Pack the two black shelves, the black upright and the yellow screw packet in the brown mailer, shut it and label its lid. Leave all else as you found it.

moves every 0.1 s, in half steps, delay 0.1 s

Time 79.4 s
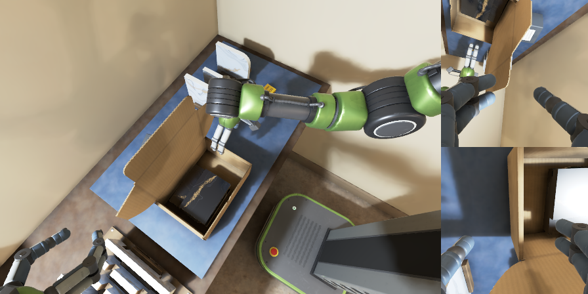C565 R500658334487598486451481415095t500443646i512555646m488555647e583603318 L437599254511563577401499515043t500531645i512470647m488470647e525602216

R576492629509510494500
R578490628509512491500
R581488628510514490500
R581488628508514489500
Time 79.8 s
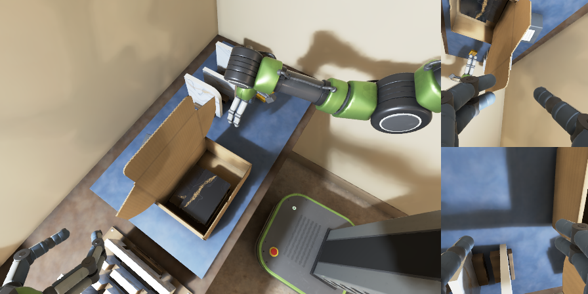C565 R514657360490599492444488418095t500443646i512555646m488555647e592606323 L437599253511563577401499515043t500531645i512470647m488470647e525602216

R580490630508512489500
R578492628509512491500
R576494625509512491500
R574492618509512491500
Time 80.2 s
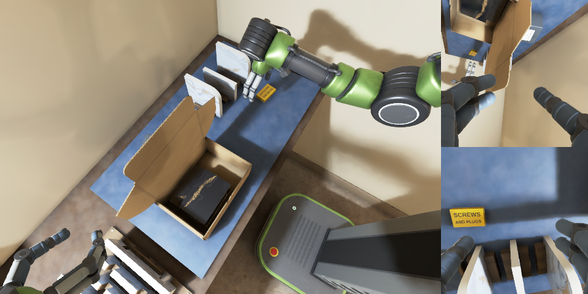C565 R528655382495600497438494422095t500443646i512555646m488555647e595606328 L437599253511563577401499515043t500531645i512470647m488470647e525602216

R565492602506510492500
R552492583506508492500
R535494551
R517496524504504498500
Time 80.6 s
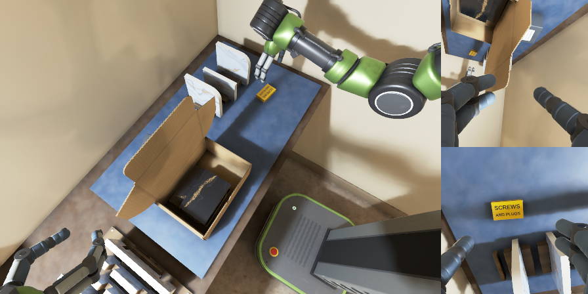C565 R537654398500600500433499425095t500443646i512555646m488555647e595605333 L437599254511563577401499515043t500531645i512470647m488470647e525602216

hold
hold
hold
R503500500
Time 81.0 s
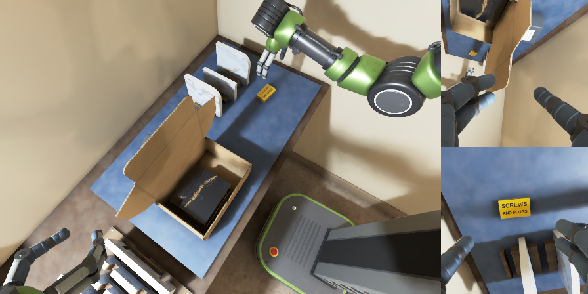C565 R538654398500600501433500426095t500443646i512555646m488555647e595605333 L437599253511563577401499515043t500531645i512470647m488470647e525602216

hold
R503502500
hold
hold
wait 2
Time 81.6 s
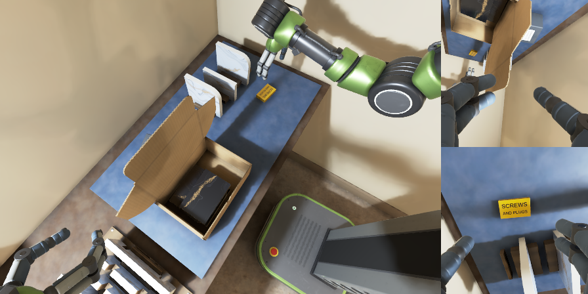C565 R538654398500600501433500426095t500443646i512555646m488555647e595605333 L437599254511563577401499515043t500531645i512470647m488470647e525602216

R503506500e498506503 L503506500e497506500
R503520500e498520503 L503518500e497520500
R503538500e498536503 L503536500e497536500
R503552500e499546502 L503552500e500548500
R502560501e499550502 L502560501e502552501
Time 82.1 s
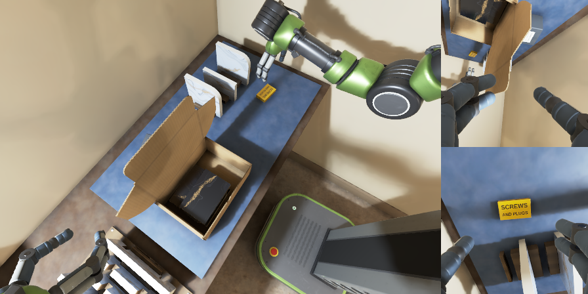C565 R538659398500600501433500426095t500443646i512555646m488555647e595610333 L437603253511563577401499515043t500531645i512470647m488470647e525607216

R502558501e499550502 L502558501e502552501
R503554500e498550503 L503552500e500550500
R503548500e496550502 L503546500e497550500
R503548500e496550502 L503546500e497550500
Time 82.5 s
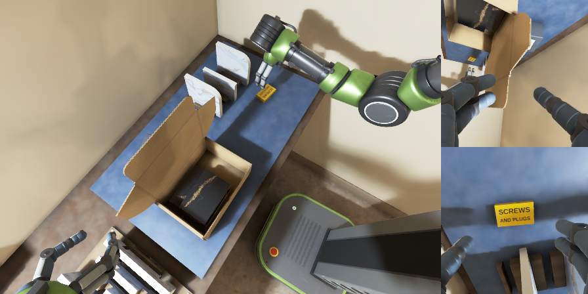C565 R538668399500600501433500426095t500443646i512555646m488555647e595617333 L437612254511563577401499515043t500531645i512470647m488470647e526614216

R503548500e496550502 L503548500e497550500
R503548500e496550502 L503550500e497550500
R503546500e496550502 L503546500e497550500
R503534500e496548502 L503532500e493546500
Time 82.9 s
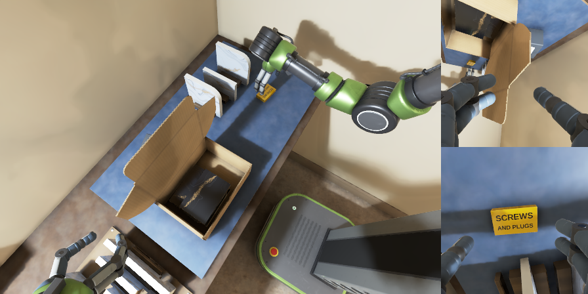C565 R538678398500600501433500426095t500443646i512555646m488555647e595628333 L437622254511563577401499515043t500531645i512470647m488470647e526625216

L503516500
hold
hold
hold
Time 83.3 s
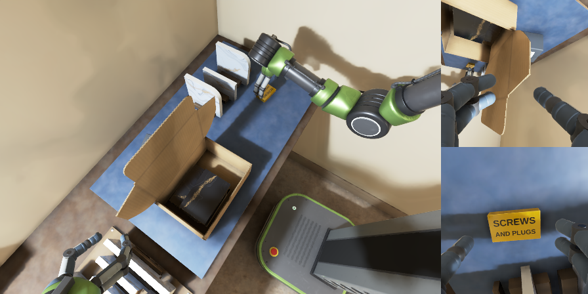C565 R538681398500600501433500426095t500443646i512555646m488555647e595632333 L437625253511563577401499515043t500531645i512470647m488470647e525629216

hold
hold
R500520500498500499500t500505500i500494500m500495500
R498538499
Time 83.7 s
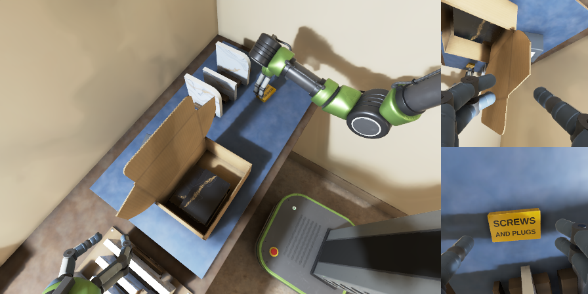C565 R538681398500600501433500426095t500443646i512555646m488555647e595632333 L437625253511563577401499515043t500531645i512470647m488470647e525629216

R500550500t500505500m500495500
R500548500t500505500i500494500m500495500
R502536501t500505500i500494500m500495500
R503524500t500505500m500495500
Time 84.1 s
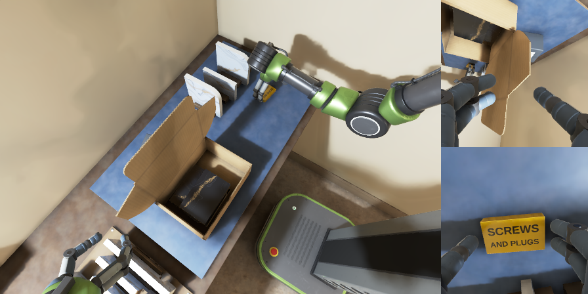C565 R538689398501600500433500426082t500449645i512548646m488549646e595632333 L437625253511563577401499515043t500531645i512470647m488470647e525629216

Rt500505500i500494500m500495500
Rt500505500i500495500m500495500
Rt500505500i500495500m500495500
Rt500499500i500500501m500495500
Rt500502500i500499500m500499500
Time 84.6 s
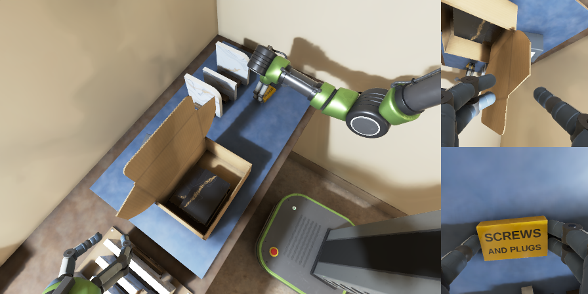C565 R538691398500600500433500426073t500453645i512543647m488543646e595632333 L437625253511563577401499515043t500531645i512470647m488470647e525629216

Rt500506500i500495500m500496500
Rt500511500i500492500m500494500
Rt500512499i500491499m500493499
Rm500492499
Ri500490499
Rm500491500
R501496498500498500500
R498474496
R492450487499496502500
